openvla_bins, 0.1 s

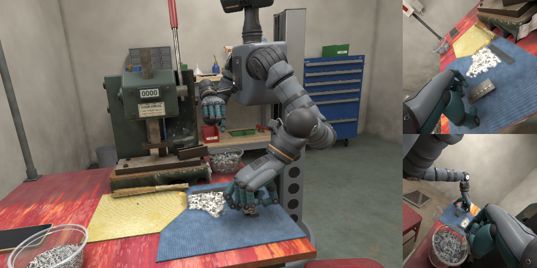R 67 -16 826, 13 97 -21, 10 -22 -97, 0, tips 22 44 80, 18 48 124, 6 43 74, -10 40 66, -22 38 60. L 115 172 574, 7 96 27, 99 -10 11, 31, tips 16 -15 108, 16 -79 109, 6 -43 75, -10 -40 66, -21 -39 60. Camera 344, -7 -96 -27

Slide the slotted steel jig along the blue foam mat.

128 128 128 128 128 128 0 128 128 128 128 128 128 128 128 128 128 128 128 128 128 128 128 130 128 128 128 129 84 128 128 128 128 128 128 128 128 128 128 128 128 128 128 128
